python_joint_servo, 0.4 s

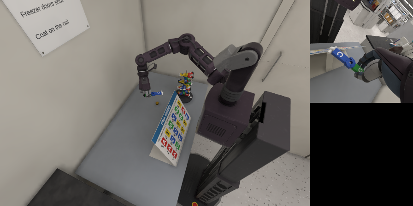R joints 112 27 -120 84 151 -73 -93, 459 -45 1124, 0 0 -100, -64 77 0, 14, tips 13 26 104, 20 52 105, 5 52 105, -9 36 47, -18 35 43. Torso joints 756. Base. Camera 82 444 1752, 37 -54 -76, -85 -52 -5
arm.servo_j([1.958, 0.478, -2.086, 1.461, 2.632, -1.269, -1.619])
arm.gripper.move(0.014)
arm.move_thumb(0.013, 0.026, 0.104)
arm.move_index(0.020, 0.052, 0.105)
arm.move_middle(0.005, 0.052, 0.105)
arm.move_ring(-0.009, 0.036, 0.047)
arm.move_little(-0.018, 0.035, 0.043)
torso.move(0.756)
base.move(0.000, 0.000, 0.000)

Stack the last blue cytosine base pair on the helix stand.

arm.gripper.move(0.000)
arm.move_thumb(0.014, 0.044, 0.098)
arm.move_index(0.018, 0.043, 0.101)
arm.move_middle(0.005, 0.044, 0.101)
base.move(0.000, 0.000, -0.250)
